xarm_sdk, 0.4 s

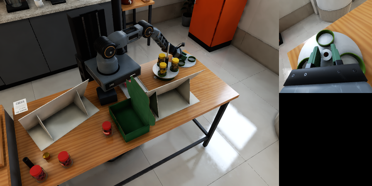R 151 682 840, 54 70 -47, 79 -61 1, 32. Base. Camera 1053 -457 1864, -55 41 -73, 59 81 0
arm.set_servo_cartesian([151.1, 682.3, 839.5, 179.4, -61.7, 53.0])
arm.set_gripper_position(288)
base.move(0.0, 0.0, 0.0)

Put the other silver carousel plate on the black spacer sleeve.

arm.set_servo_cartesian([151.1, 682.5, 851.3, 179.5, -61.7, 52.9])
arm.set_gripper_position(0)
base.move(0.1, 0.0, 0.0)
